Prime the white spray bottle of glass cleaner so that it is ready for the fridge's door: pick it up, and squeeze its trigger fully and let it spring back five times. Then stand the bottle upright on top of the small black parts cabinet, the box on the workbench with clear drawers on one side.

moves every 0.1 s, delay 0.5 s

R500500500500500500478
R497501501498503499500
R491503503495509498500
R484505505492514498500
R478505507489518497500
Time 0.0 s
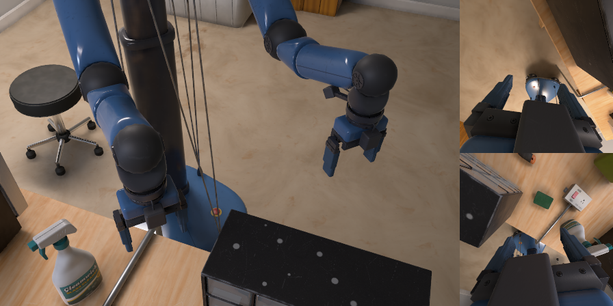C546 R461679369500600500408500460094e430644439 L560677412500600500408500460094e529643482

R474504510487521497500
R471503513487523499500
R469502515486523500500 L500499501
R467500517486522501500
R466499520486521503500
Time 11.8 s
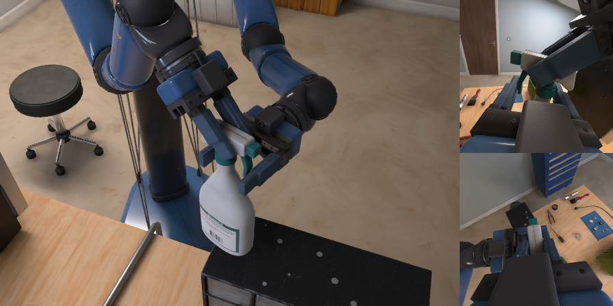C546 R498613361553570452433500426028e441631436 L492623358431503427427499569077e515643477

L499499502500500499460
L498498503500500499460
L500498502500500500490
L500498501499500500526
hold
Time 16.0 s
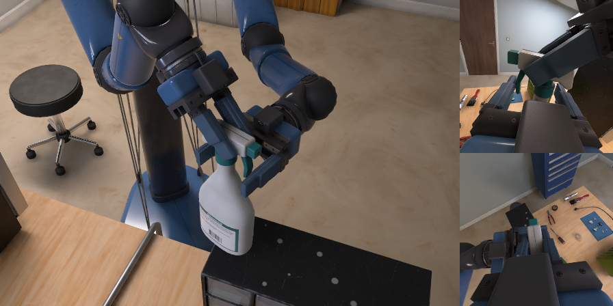C546 R499613361553570452433500426028e441632436 L492623359431503428428500569080e515643477

L500498501500499499490
L500498501499499500490
L500498502499500500490
L500498502499500499490
L500498501499500499490
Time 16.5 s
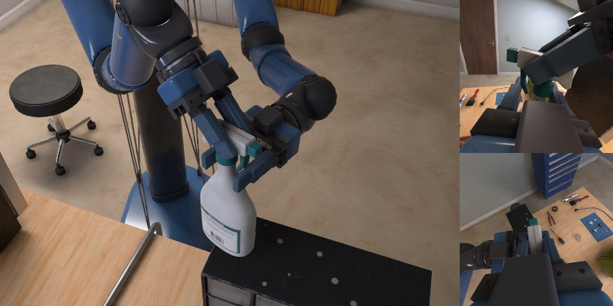C546 R499613361554569451433500426028e441632436 L491624359431503428428499569054e515643477

L500498501500500500490
L500498501500499500490
L500498501499499499490
R498498503
hold
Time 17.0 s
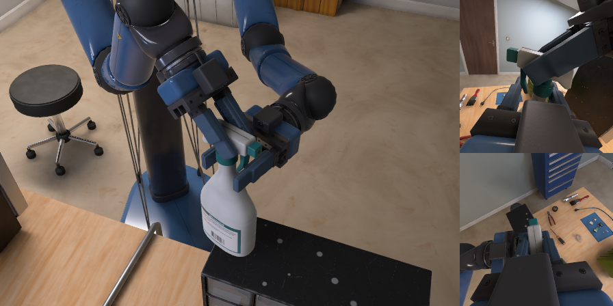C546 R499613361554569451433500426028e441632436 L492624359431503428428499569054e515643477

hold
L501498501500500500527
hold
hold
hold
hold
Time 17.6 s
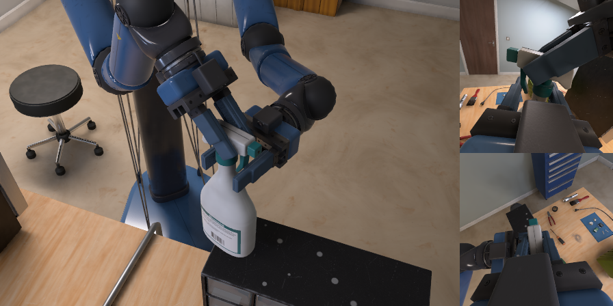C546 R499613361554569451433500426028e441632436 L491624359431503428428499569053e515643477

hold
L503498506
L511497513499500499500
L521498521
L527499529500500500500
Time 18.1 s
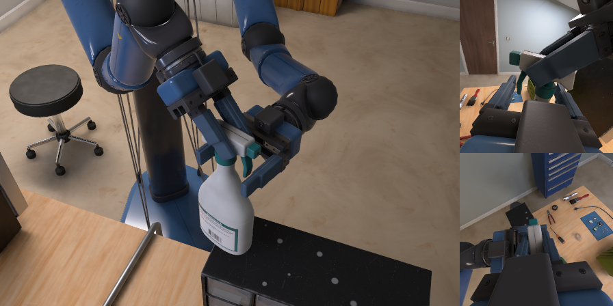C546 R499613361553570452433500426028e441632436 L492623358431503428428499569080e515642477

R505497502 L531498534
R515498500 L533498537
R526499497501500500500 L534499538
R536501495 L534499538
R543501494501501501500 L532499536
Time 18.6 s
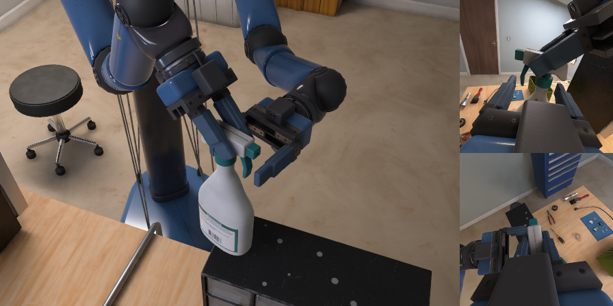C546 R498613361553570452433500426028e441632436 L498623365431503427427500569080e518646480

R548498494 L529499532
R541502495 L523499526
R526513498 L516499519
R512519500501500501500 L508499512
R502516501 L501498505
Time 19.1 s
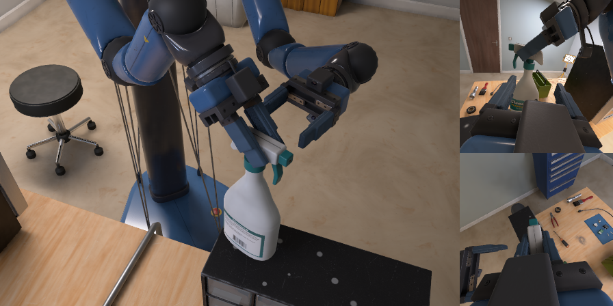C546 R509615358553570452433500426028e446627437 L515623382432503427427500569080e526655491

R498508501
R497502502
R499497503
hold
hold
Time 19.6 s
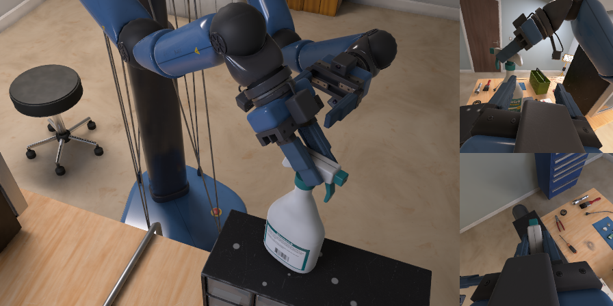C546 R529621355552571452432500426028e454619439 L527623395431503427427500569080e531659498

L499499502
hold
hold
R498496502
hold
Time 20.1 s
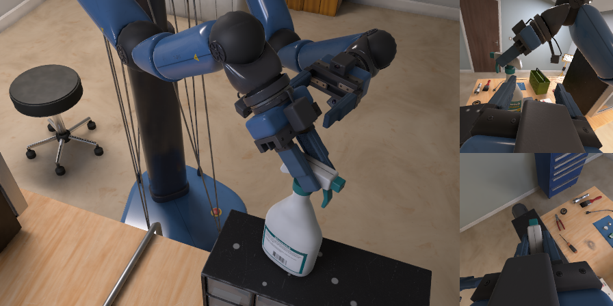C546 R528624355552571453432500426028e454620439 L527623394431503428428500569080e531659498

R499496502
hold
hold
R498499502
R498502502
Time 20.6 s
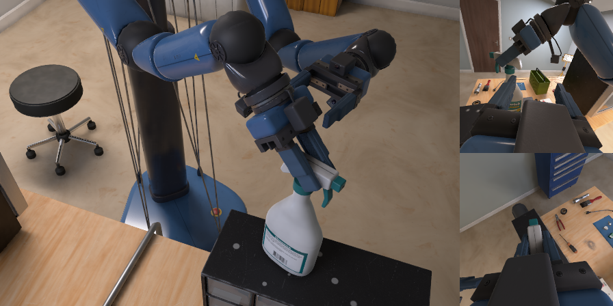C546 R528624355552571453432500426028e454620439 L526623394431503428428500569080e531659498

R498503502
R499502502
R499502502
R499502503
R499504502500500501500 L499499502
R499497501500500500500
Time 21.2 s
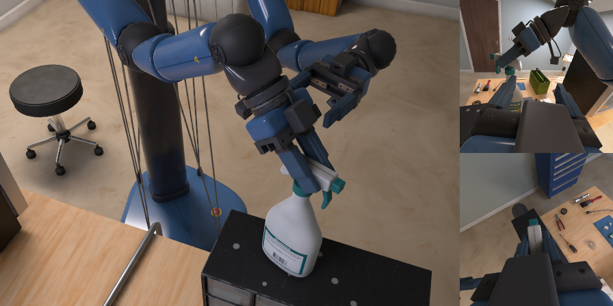C546 R528626355552571453432500426028e454621439 L527623394431503428428500569080e531659498

R499497500501500501500
hold
L500499500
R499497502
hold
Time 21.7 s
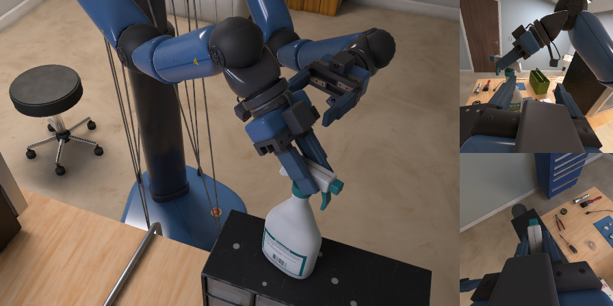C546 R528627356552570452432500426028e454622440 L526623395431503428428500569080e530659498

R500499502499500500522
hold
hold
hold
hold
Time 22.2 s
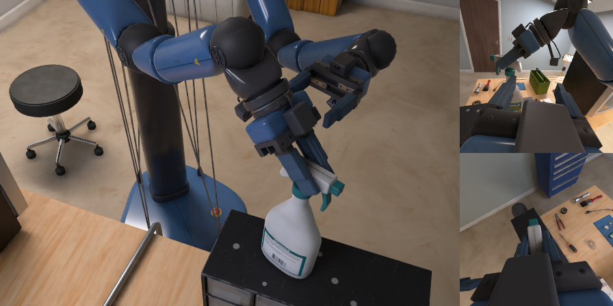C546 R528626355552571453432500426028e454621439 L527623394431503428428500569080e531659498

hold
R498499501500500500522
R494493505
R489485510
R484477515
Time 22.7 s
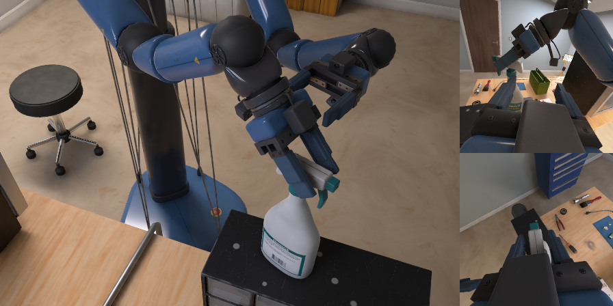C546 R528626356552571452432500426050e454621440 L526623395431503428428500569080e530659498

R480472519
R479472520
R480473519
R484477515
R488483511
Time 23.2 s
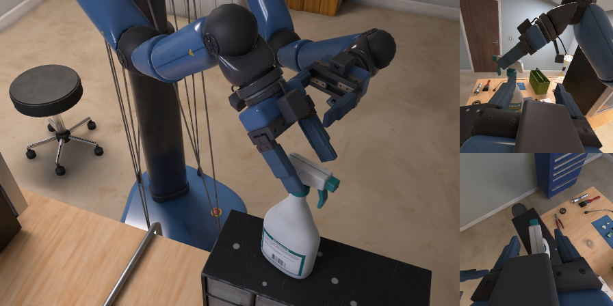C546 R525622359552571452432500426072e453623440 L526623395431503428428500569080e530659498

R494491506
hold
R500499500
hold
hold
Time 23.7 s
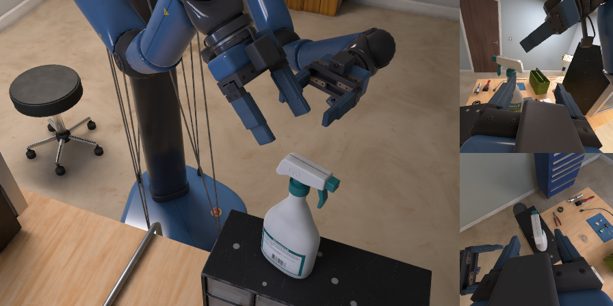C546 R515609368552571452432499426072e452625440 L526623395431503428428500569080e531659498

hold
R500500500
R500500499
hold
hold
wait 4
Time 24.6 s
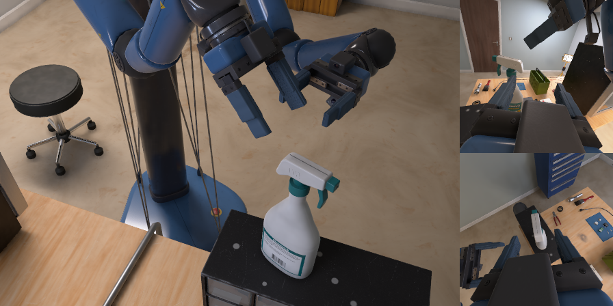C546 R514606369552571452432500426072e451625439 L526623395431503428428500569080e530659498

hold
hold
hold
hold
hold
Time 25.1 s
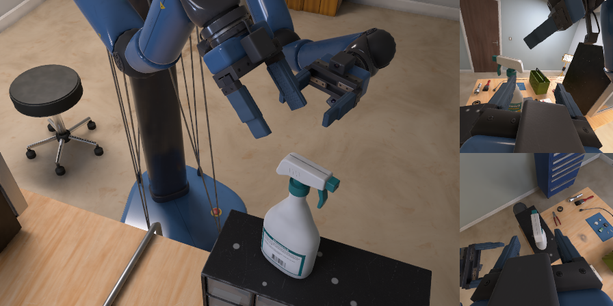C546 R514606369552571452432500426072e451625439 L526623395431503428428500569080e530659498

hold
hold
hold
hold
hold
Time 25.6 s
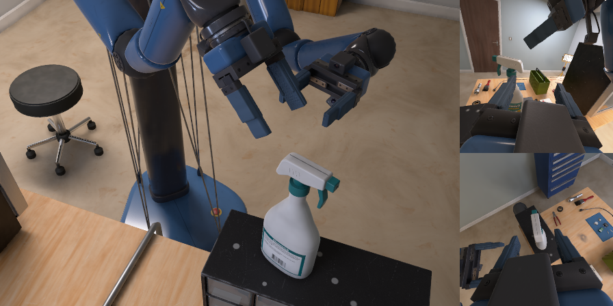C546 R514606369552571452432500426072e451625439 L526623395431503428428500569080e530659498

done
